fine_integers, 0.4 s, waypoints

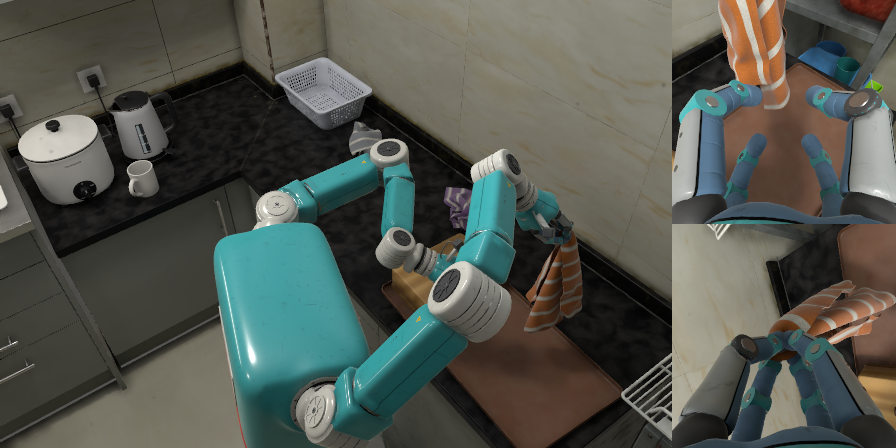R 570 -81 398, 64 -22 -74, -41 71 -57, 0, tips 0 -5 123, 5 0 124, 0 7 126, -6 0 127. L 447 -30 226, 78 -48 -41, -12 -75 65, 50, tips 0 32 123, 32 0 123, 0 -31 123, -32 0 123. Base. Camera -28 -786 1259, 15 71 -69, 96 -27 -7
57034,-8110,39751,-8152,23565,-5967,0,0,-538,12345,481,0,12427,0,725,12584,-591,0,12697,44711,-2983,22636,21715,2554,11137,4974,0,3182,12315,3189,0,12319,0,-3133,12338,-3185,0,12331,0,0,0

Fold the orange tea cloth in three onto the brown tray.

57004,-7016,39434,-4529,24853,-6174,0,0,2928,9038,-3804,0,7036,0,-3929,6909,4275,0,6761,44702,-2980,22634,21713,2551,11133,4984,0,3192,12313,3220,0,12312,0,-3144,12333,-3218,0,12323,1,0,-1
